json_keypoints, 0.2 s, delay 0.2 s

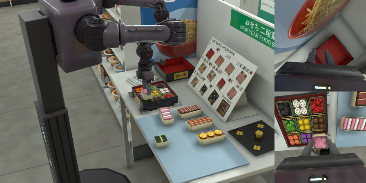R 368 -49 108, 0 0 -100, -18 -98 0, 52. L 697 280 175, 26 19 -95, 57 -82 0, 30. Base. Camera -360 -1399 980, 39 78 -50, 88 -48 -6
{"right": {"points": [368.3, -49.4, 228.0, 375.0, -13.6, 108.2, 361.9, -84.2, 107.9]}, "left": {"points": [664.9, 257.7, 288.1, 710.9, 259.6, 174.5, 682.4, 300.9, 174.8]}, "base": [0.0, 0.0, 0.000]}

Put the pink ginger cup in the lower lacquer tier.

{"right": {"points": [368.8, -47.0, 212.9, 374.2, -12.4, 92.8, 361.9, -82.3, 93.1]}, "left": {"points": [664.9, 257.7, 288.1, 710.9, 259.7, 174.5, 682.4, 301.0, 174.8]}, "base": [-0.1, -0.1, 0.000]}
